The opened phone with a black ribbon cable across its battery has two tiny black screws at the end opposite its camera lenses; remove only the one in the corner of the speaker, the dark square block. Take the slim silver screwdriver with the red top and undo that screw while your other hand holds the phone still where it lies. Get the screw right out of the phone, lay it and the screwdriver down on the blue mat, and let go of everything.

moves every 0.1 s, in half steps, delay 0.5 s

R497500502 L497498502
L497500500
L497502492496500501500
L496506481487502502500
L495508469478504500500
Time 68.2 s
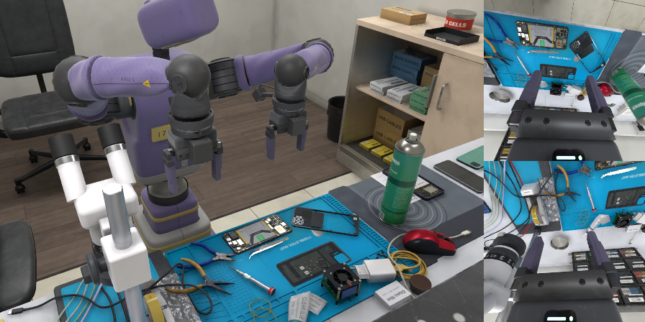C531 R478595390500600500587500550068e427558414 L521611443500600500587500549068e540572495

L495508455470506502500
L493508441461508503500
L495502430454510500500
L499492422444514497500e504516502
L504478414434518493500e503514505
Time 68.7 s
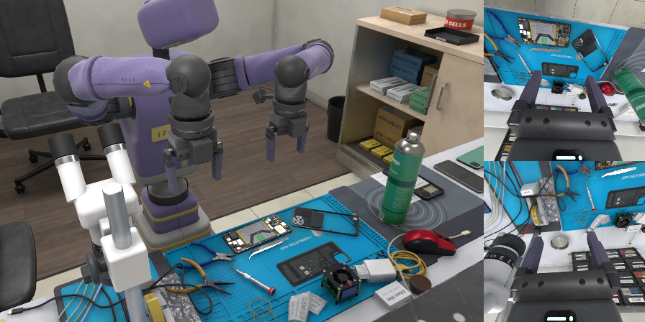C531 R478595390500600500587500550068e427558414 L521612440499600493588504548068e541573495

L510458413425524484500e505516511
L512436416418528474500e505518511
L511416429414534465500e505518514
L507400447412540451500e504516517
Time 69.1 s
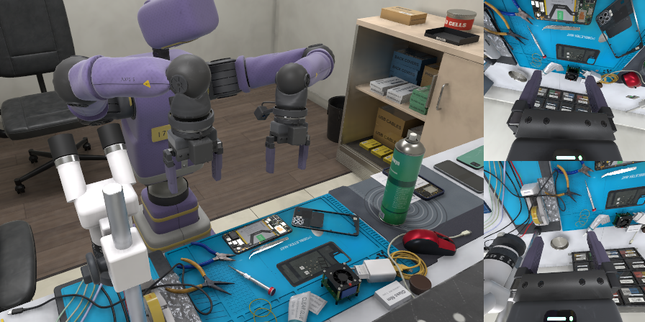C531 R478595390500600500587500550068e427558414 L520614428497595468590516541068e541576495

L494392470412544440500e504512519
L472400498413548429500e503512518
L451420524421554421500
L436450548430558417500
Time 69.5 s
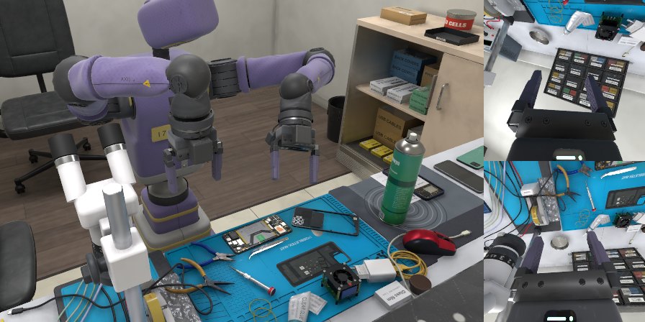C531 R478595390500600500587500550068e427558414 L523603407496559420598517508068e543580499

L427482566439562416500
L426520579449564413500e501510516
L435554589460564415500e502514513
L451580593473564419500e501510512
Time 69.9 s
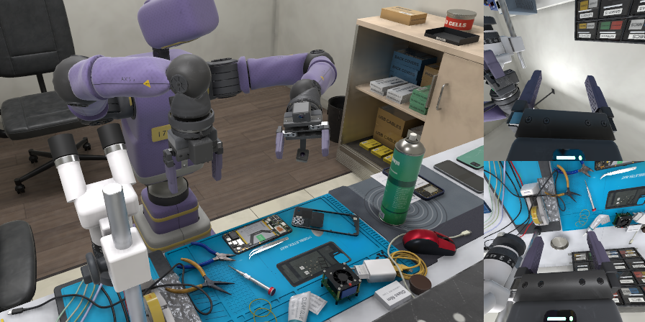C531 R478595390500600500587500550068e427558414 L522584401483510402594473481068e543582503

L467592596481562423500e500504510
L488600594491560431500e500504507
L504596590498554438500e501504504
L519588582504548446500e502504503
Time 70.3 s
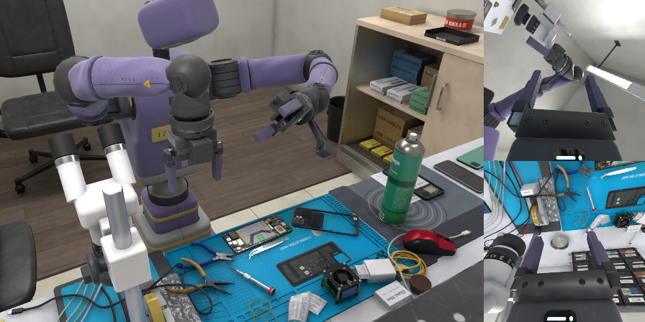C531 R478595390500600500587500550068e427559414 L505581417435496424536410474068e543585509

L524574573508542453500e503504500
L526558562510534461500
L526544550509526471500
L518530536508518480500
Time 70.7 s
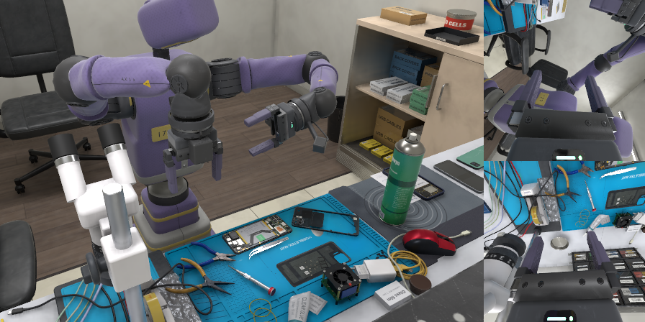C531 R478595390500600500587500550068e427558414 L500599435415526455480404483068e543586513

L509514520505510489500
L501504509
L497500502500502497500
hold
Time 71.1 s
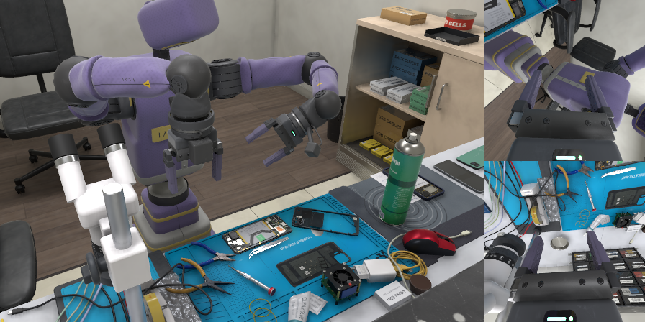C531 R478595390500600500587500550068e427559414 L506617452421559485442419492068e542587516

hold
L498498501
hold
R497500502500498500500
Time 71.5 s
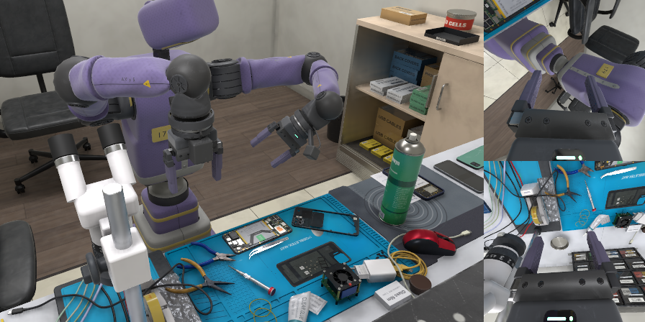C531 R478595390500600500587500550068e427559414 L508620456424564492436423493068e542587516

R497506502498492501500
R499516506498478504500
R500528507499462508500
R504540509498448511500
R506550513499434513500e519538485
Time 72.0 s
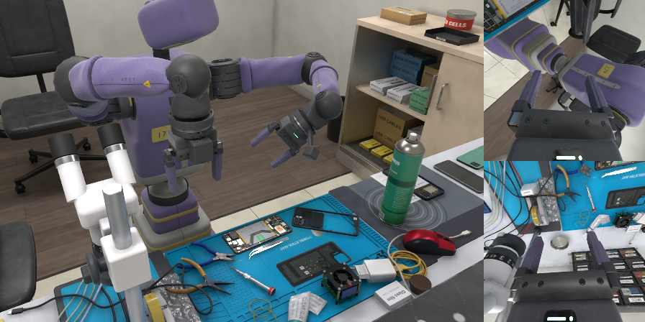C531 R478595390500600500587500550068e428559414 L508620456424565492435424493068e542587516

R509556516499418513500e519546482
R511562519500406514500e521550485
R515564521500396514500e522556487
R520564525501388512500e521560488
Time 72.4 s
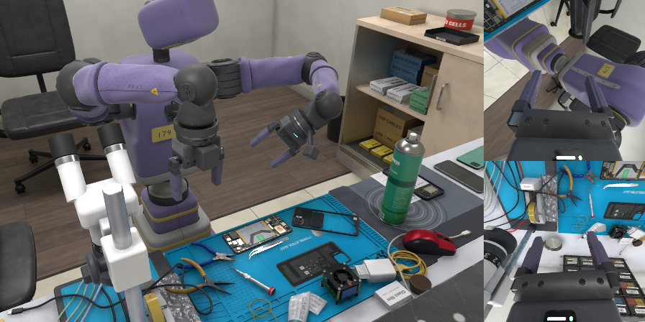C531 R479601391494600498570506571068e429561413 L508620456424565492435424493068e542587516

R523562530501382512500e519564489
R527558532499378508500e520570493
R531550534497378507500e518570497
R532542536493380505500e510570500
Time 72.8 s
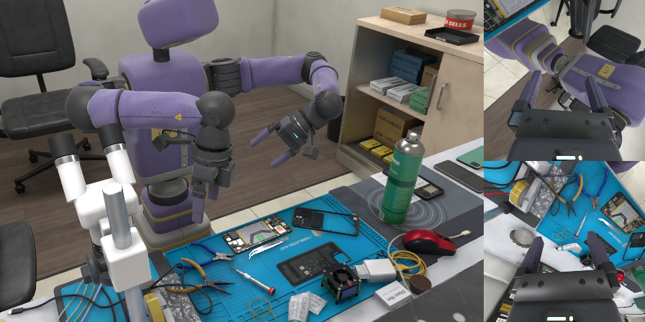C531 R482615395487599491506510599068e433572409 L508620456424565492435424493068e542587516

R534534538491384501500e508568504
R534526535487390499500e506568508
R532516531483400497500e504566512
R527508528479410495500e500562514
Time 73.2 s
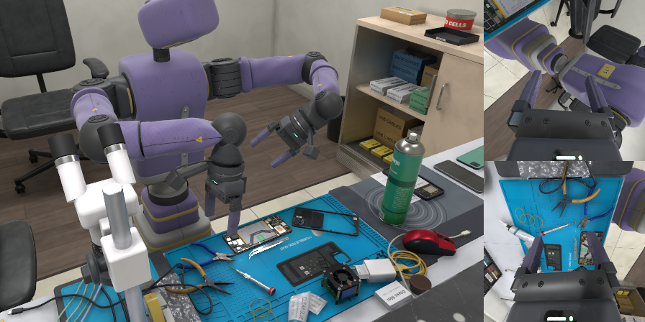C531 R489628402494598480423508564068e436586408 L508620456424565492435424493068e542587516

R520502522477422494500e498556514
R517496517477434494500e498550514
R514492512478444496500e497544517
R509492509479456495500e496536515
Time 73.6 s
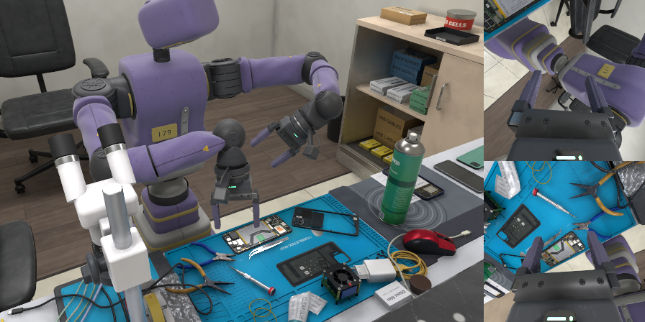C531 R496634409511596474401510493068e437598408 L508620456424565492435424493068e542587516

R503494505482468495500e495528511
R501494502486478498500e499520508
R500494503492486499500
hold
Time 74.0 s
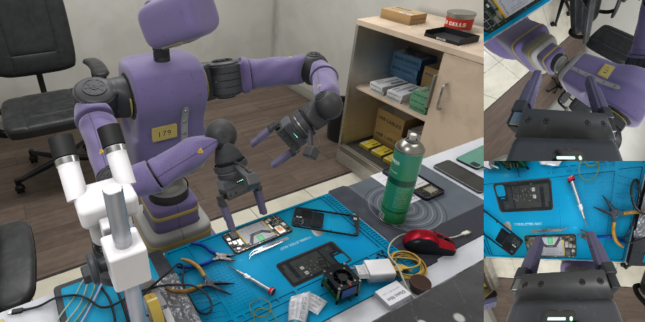C531 R501634413531590470421507440068e436610411 L508620456424565492435424493068e542587516

R497500500500498500500
R497500500
hold
hold
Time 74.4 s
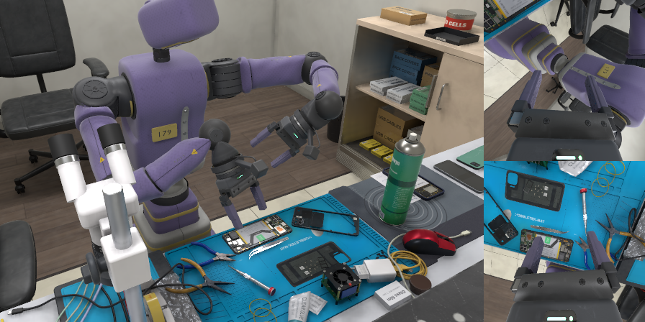C531 R502633414541585467437500422068e435617414 L508620456424565492435424493068e542587516

hold
R497498502
R495496503
hold
R496498501
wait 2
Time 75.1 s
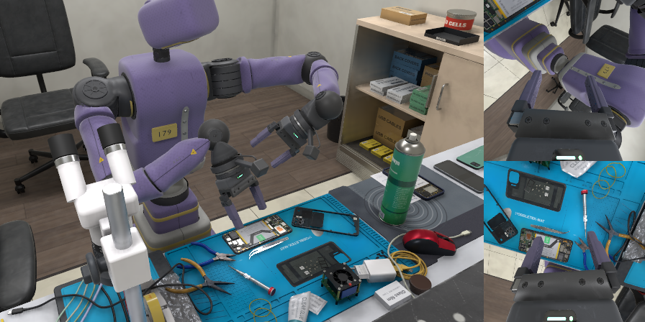C531 R502633414541585468438500422068e435617414 L508620456424565492435424493068e542587516

R494508495498500497500 L499498496
R489520488494500495460 L504498488500500500464
R481536477490502490500e459530504 L510500479
R475550468487502485500 L515500470500498500500
R474554467487502485500 L519498460
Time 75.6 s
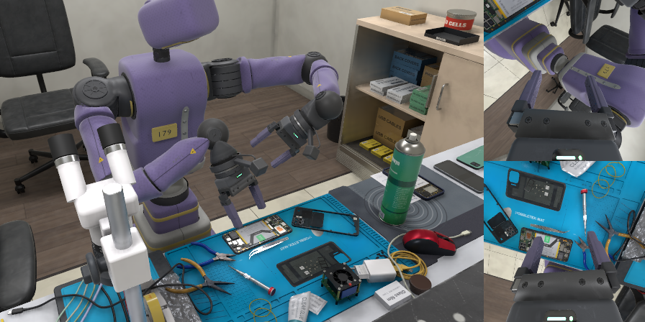C531 R502632414541585468438500422068e435617414 L508620456424565492435424493068e542587516

R475548468488502486500 L522498455
R481536477490502490500 L522498458
R488522486494500492500 L516498464
R494510495497500495500 L508498480
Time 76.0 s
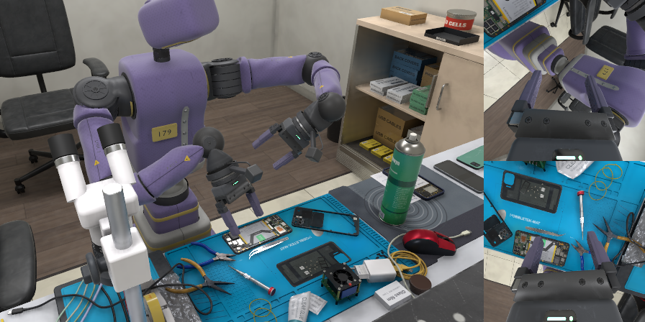C531 R500639410546581463437500422058e426622414 L511620452424565492436424493058e543586511

hold
hold
hold
hold
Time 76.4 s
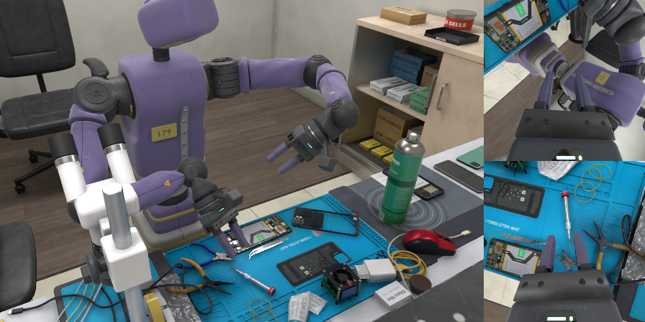C531 R496648404552573456436499423028e417626415 L515620443424565492436424493032e543585503

hold
hold
L495498503
hold
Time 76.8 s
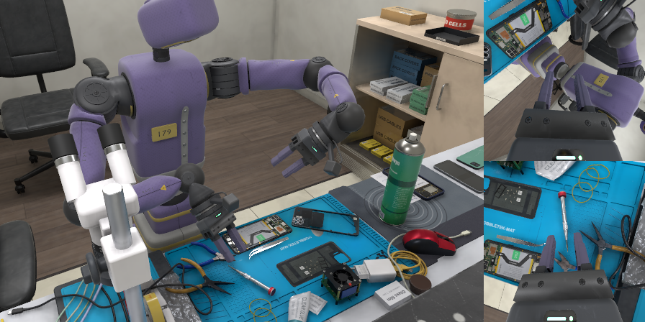C531 R495649403554572455436500423028e416627416 L517620441424565492436424493032e543585500

hold
L496498501
hold
R499502498 L499498498
R504508495 L501498494
R510518490 L501498492
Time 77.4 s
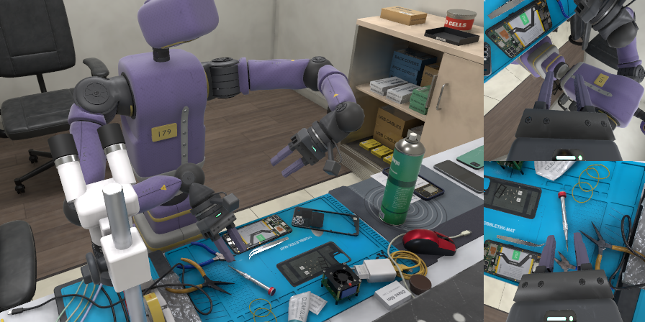C531 R495649403553572455436500423028e416627416 L516620441424565492436424493032e543585501

R514528485
R514530488
R508528494
R502522496
R499514498
R498508501
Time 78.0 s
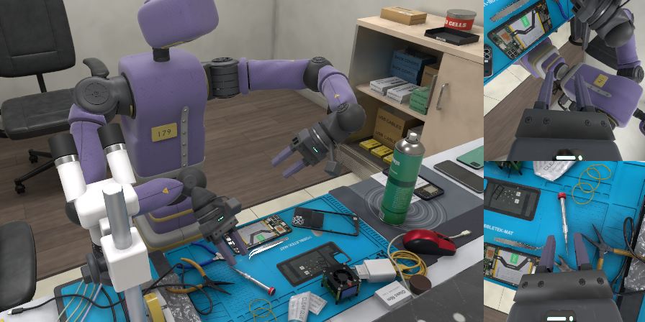C531 R497653401553572455436500423028e417628416 L517620439424565492436424493032e543585499

hold
hold
R498498501500500500472
hold
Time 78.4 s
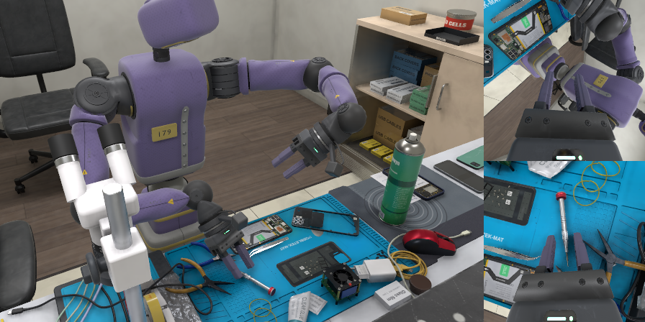C531 R500659399553572455436499423028e418629418 L517620439424565492436424493032e543585499

hold
R496498501
hold
hold
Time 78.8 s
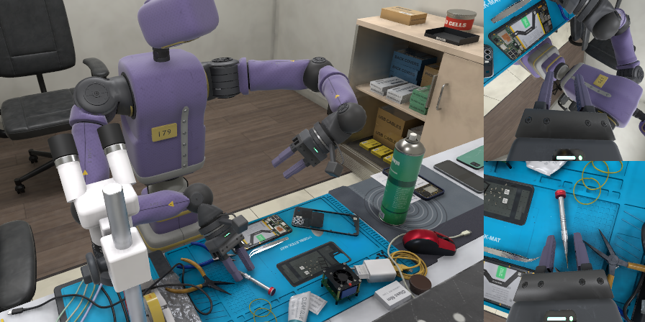C531 R500659399554572455436500423028e418629418 L517620439424565492436424493032e543585499

hold
hold
R495488506 L494500502
R490476514 L491502501
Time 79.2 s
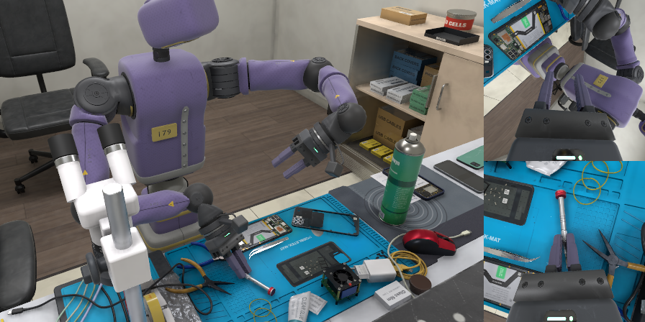C531 R500659399553572455436500423007e418629418 L517620439424565492436424493032e543585499

R487462524499496496500 L488506501
R485452535497492492500 L484510501
R488454545496480483500 L481512501
R491462553492466471500 L483510500
R492470559489456464500 L487508499
R494472565487450460500 L490504500
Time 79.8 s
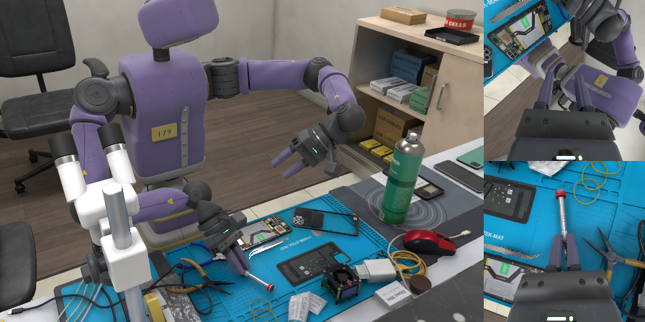C531 R499657401553572455436500423007e417629417 L517620439424565492436424493032e543585499

R495474569487448458500
R493474571487448458500 L497500502
R494474572489452459500
R499474572490460465500
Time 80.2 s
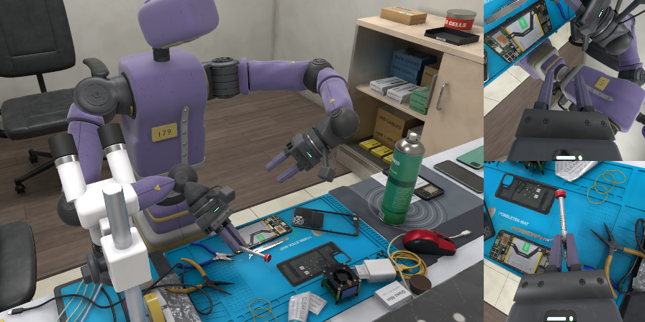C531 R496648410568562462449504414007e410628417 L514623439424565492436424493032e543586499

R503480557493472476500
R505486538495482486500
R501492519497490492500
R497498507
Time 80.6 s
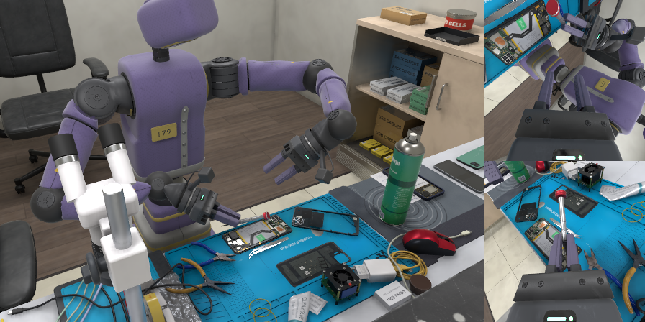C531 R495641426595531492490505401007e394628420 L513624439424565492436424493032e543586499

hold
hold
R498498501 L491502501500500500496
L486508500
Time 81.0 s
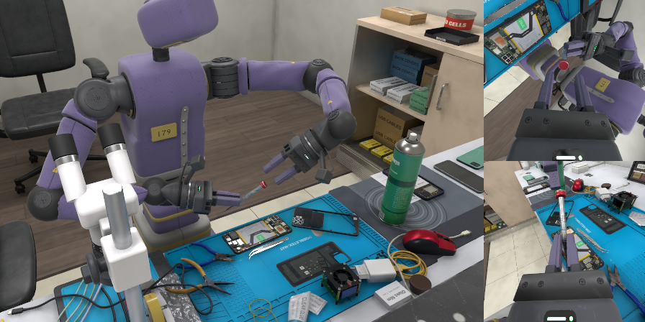C531 R496637437598516509509500400007e394629421 L513624439424565492436424493032e543586499

L476516500
L467524499
L462528498
L459532497
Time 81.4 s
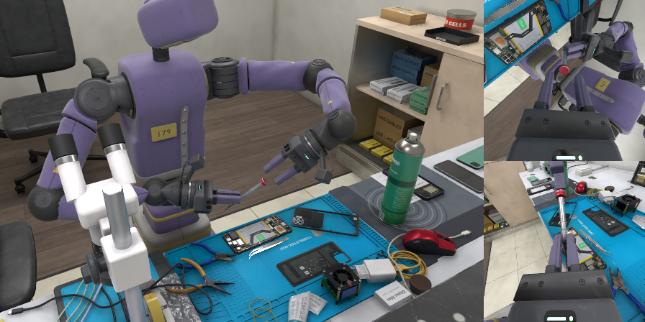C531 R496637437598515510510500401007e394629421 L513624439424565492436424493032e543587499

L460530499
L464526498
L473520500
L483512500
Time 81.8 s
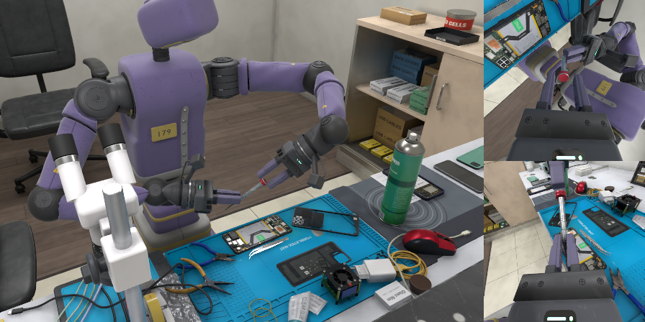C531 R496637437598515510510500401007e394629421 L508628439424565492436424493028e543588498

L491506501
hold
hold
L498498501500500500472
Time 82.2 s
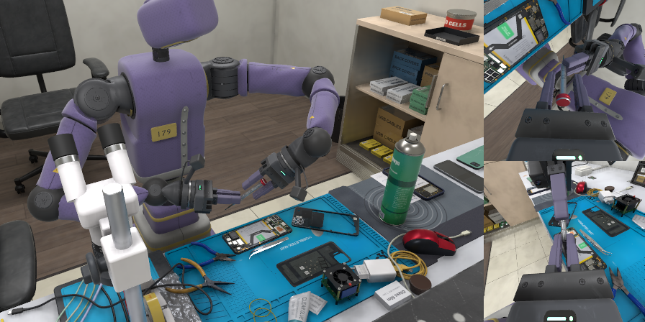C531 R496637437598515510510500401007e394629421 L499635437424565492436424493028e543591495

hold
hold
hold
hold
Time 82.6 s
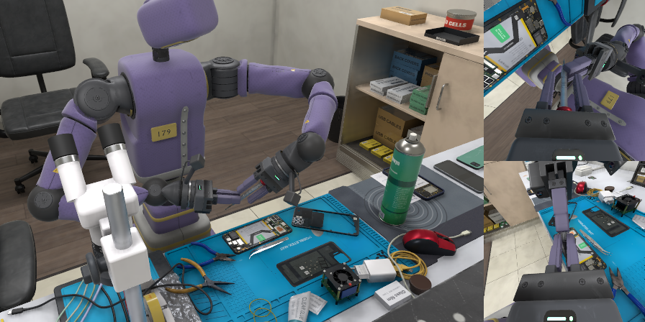C531 R496637437598515510510500401007e394629421 L498636437424565492436424493028e543591495

hold
hold
hold
hold
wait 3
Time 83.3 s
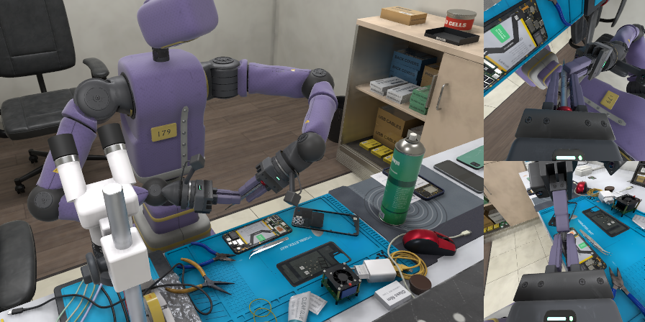C531 R496637437598515510510500401007e394629421 L498636437424565492436424493008e543591495

R498500501500500500517
hold
hold
hold
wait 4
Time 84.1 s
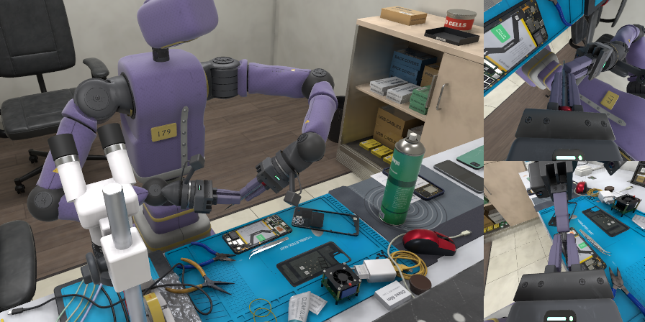C531 R496638437598515510510500401023e394629421 L498636437424565492436424493008e543591495

R488496501 L501494502
R478494500 L504492502500500497500
R467494499503502500500 L507490503500500490500
R461498496510504503476 L506492505501500480500
R468502493520508508500 L497498507502502464500
R481506491532512511500 L492506506504502453500
R490512490543518516500e497508507 L490508507505502448500
